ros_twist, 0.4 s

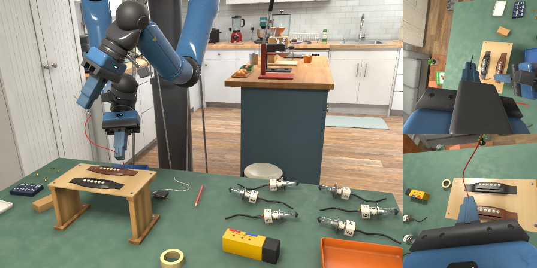R 566 39 998, 70 15 -70, 15 -99 -6, 0. L 640 4 1162, 29 -50 -82, -92 10 -39, 1. Base. Camera 1351 414 1350, -92 -18 -34, -18 98 -3

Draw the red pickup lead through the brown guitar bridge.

right_twist: {linear: {x: 0.000, y: 0.000, z: 0.000}, angular: {x: 0.00, y: 0.00, z: 0.00}}
right_gripper: {position: 0.000}
left_twist: {linear: {x: 0.000, y: 0.000, z: 0.000}, angular: {x: 0.00, y: 0.00, z: 0.00}}
left_gripper: {position: 0.000}
cmd_vel: {linear: {x: 0.000, y: 0.000}, angular: {z: 0.000}}
